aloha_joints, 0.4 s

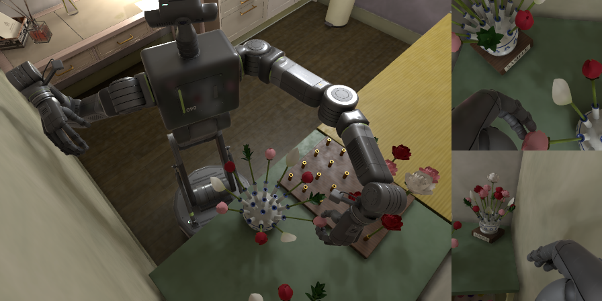R joints 137 141 -60 136 -49 102 -156, 95 -377 419, 26 44 -86, 96 -10 25, 96, tips 15 -12 123, 21 106 124, 4 106 125, -13 107 122, -28 104 102. L joints 92 24 -87 44 107 -90 -6, 564 187 274, -57 -1 -82, -70 53 48, 25, tips 15 -25 124, 24 -67 125, 6 -65 125, -10 -43 56, -22 -42 51. Torso joints 383. Base. Camera 734 -155 1092, -53 18 -83, 37 93 -3
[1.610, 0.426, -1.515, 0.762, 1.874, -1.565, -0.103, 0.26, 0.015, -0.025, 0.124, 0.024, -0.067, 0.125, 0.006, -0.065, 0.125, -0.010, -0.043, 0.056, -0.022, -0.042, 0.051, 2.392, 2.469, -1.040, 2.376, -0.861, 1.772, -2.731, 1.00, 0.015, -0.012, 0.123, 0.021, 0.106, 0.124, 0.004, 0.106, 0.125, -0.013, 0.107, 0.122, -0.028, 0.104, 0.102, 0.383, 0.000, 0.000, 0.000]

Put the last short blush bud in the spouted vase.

[1.601, 0.431, -1.510, 0.772, 1.870, -1.558, -0.095, 0.11, 0.016, -0.035, 0.122, 0.023, -0.061, 0.124, 0.006, -0.060, 0.123, -0.010, -0.043, 0.056, -0.022, -0.042, 0.051, 2.394, 2.472, -1.043, 2.377, -0.863, 1.772, -2.733, 1.00, 0.015, -0.012, 0.123, 0.021, 0.106, 0.124, 0.004, 0.106, 0.125, -0.013, 0.107, 0.122, -0.028, 0.104, 0.102, 0.385, 0.000, 0.000, 0.000]
